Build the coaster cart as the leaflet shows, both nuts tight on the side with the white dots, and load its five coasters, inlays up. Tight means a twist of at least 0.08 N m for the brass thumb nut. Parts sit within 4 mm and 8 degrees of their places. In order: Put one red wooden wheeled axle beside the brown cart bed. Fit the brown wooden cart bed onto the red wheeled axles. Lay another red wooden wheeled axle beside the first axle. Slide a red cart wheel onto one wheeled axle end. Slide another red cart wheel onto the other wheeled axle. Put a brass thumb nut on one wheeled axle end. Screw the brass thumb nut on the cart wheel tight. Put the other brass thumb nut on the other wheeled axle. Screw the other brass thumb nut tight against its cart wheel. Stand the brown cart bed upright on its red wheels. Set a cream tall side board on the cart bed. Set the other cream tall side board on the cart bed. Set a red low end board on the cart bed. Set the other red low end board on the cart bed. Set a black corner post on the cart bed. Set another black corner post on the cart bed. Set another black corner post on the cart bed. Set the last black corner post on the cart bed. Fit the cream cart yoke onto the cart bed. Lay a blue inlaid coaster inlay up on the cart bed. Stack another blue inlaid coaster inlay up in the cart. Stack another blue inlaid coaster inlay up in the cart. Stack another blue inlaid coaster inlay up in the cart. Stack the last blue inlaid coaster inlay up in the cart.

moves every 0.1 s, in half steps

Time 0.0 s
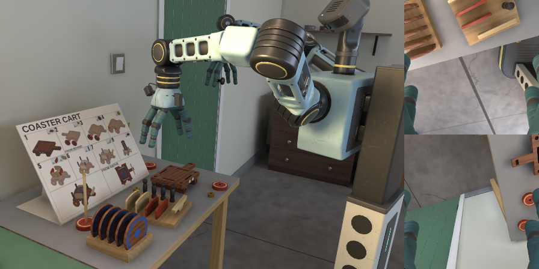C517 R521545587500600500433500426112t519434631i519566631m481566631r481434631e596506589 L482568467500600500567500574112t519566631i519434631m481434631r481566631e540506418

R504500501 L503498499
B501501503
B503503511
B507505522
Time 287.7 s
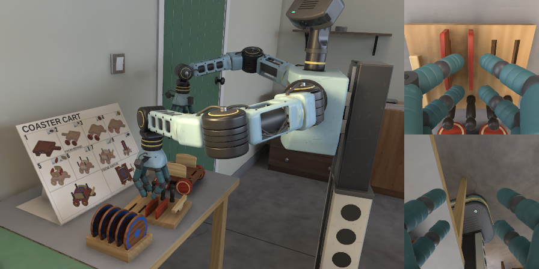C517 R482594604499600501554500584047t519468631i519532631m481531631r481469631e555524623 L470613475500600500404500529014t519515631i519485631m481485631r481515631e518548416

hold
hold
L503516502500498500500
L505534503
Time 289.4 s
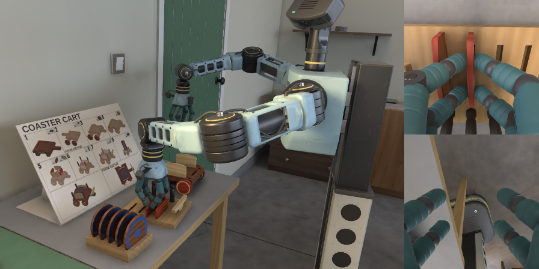C517 R482594604499600501554500584047t519468631i519532631m481531631r481469631e555524623 L471621476500600500404500528002t519508632i519489632m481490632r481509632e517551417

Lt500484491i500525486m500526485r500475486
Lt500475483i500538472m500539472r500463473
Lt500472481i500540468m500541467r500460468
Lt500473482i500540468
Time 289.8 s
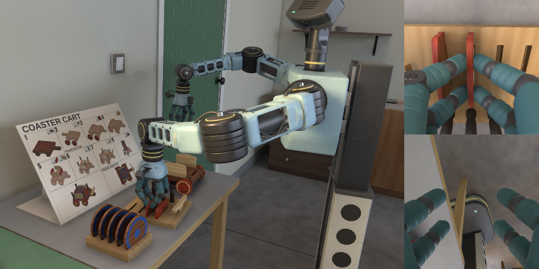C517 R482594604499600501554500584047t519468631i519532631m481531631r481469631e555524623 L471621476500600500404500528000t519506630i519491631m481492631r481507631e517551417

L503496499
L503480499
L504460501
L511436502
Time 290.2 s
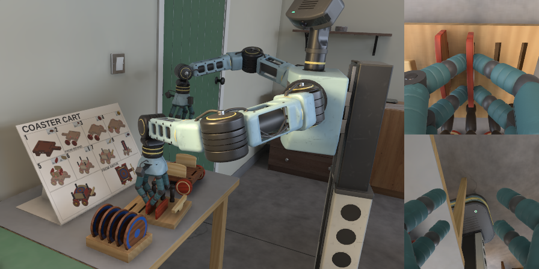C517 R482594604499600501554500584047t519468631i519532631m481531631r481469631e555524623 L471617476500600500404500528000t519506630i519491631m481492631r481507631e518550416

L520420506
L545412516
L574416530
L600436545
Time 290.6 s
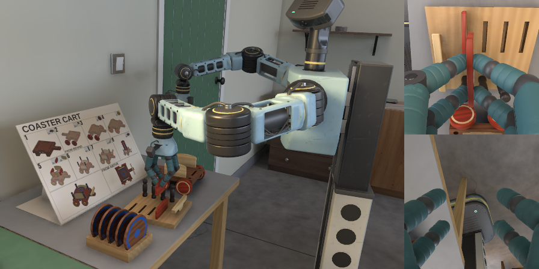C517 R482594604499600501554500584047t519468631i519532631m481531631r481469631e555524623 L477605478500600500404500528000t519506630i519491631m481492631r481507631e519546414

L614462557e495484504
L617488570498502499500e482494517
L610504583
L599514597
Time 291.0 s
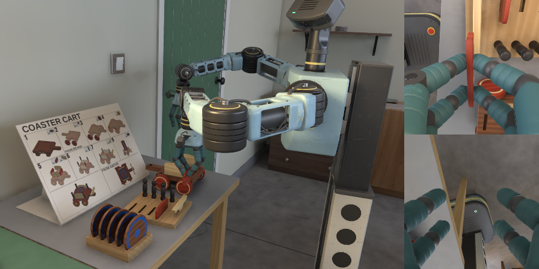C517 R482594604499600501554500584047t519468631i519532631m481531631r481469631e555524623 L498601491499600499404499529000t519506630i519491631m481492631r481507631e517545416

L581518609501502498500
L556518621
L529516630
L497512630
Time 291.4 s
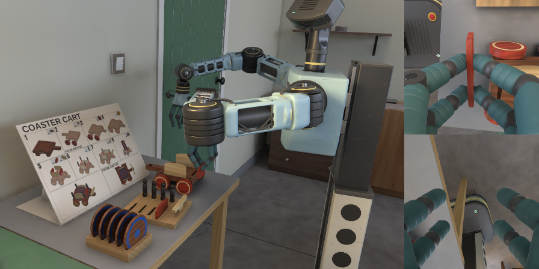C517 R482594604499600501554500584047t519468631i519532631m481531631r481469631e555524623 L506603509499600499404500529000t519506630i519491631m481492631r481507631e507548433

L474510622
L463516595503502499500
L466524566
L479520534
